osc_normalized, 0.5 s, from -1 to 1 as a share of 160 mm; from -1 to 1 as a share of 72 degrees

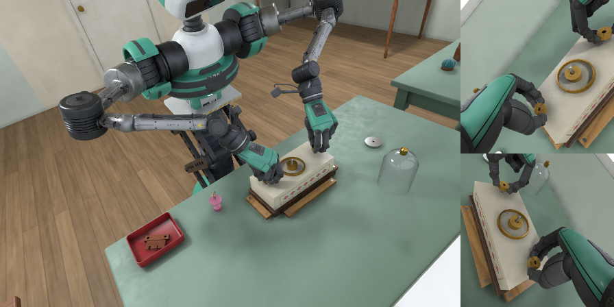R 516 -102 99, 0 -1 -100, 77 64 -1, 17, tips 15 30 124, 24 61 125, 6 62 125, -10 42 56, -22 41 51. L 518 93 101, 0 0 -100, -94 34 0, 16, tips 15 -31 124, 24 -62 125, 7 -62 125, -10 -43 56, -22 -42 51. Base. Camera 966 -426 674, -68 35 -64, 56 81 -16

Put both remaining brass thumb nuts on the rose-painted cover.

[-0.005, -0.002, -0.035, 0.000, 0.000, 0.000, 0.96, 0.000, 0.000, 0.000, 0.000, 0.000, 0.000, 0.000, 0.000, 0.000, 0.000, 0.000, 0.000, 0.000, 0.000, 0.000, 0.002, -0.001, -0.037, 0.000, 0.000, 0.000, 0.96, 0.000, 0.000, 0.000, 0.000, 0.000, 0.000, 0.000, 0.000, 0.000, 0.000, 0.000, 0.000, 0.000, 0.000, 0.000, 0.000, 0.000, 0.000]
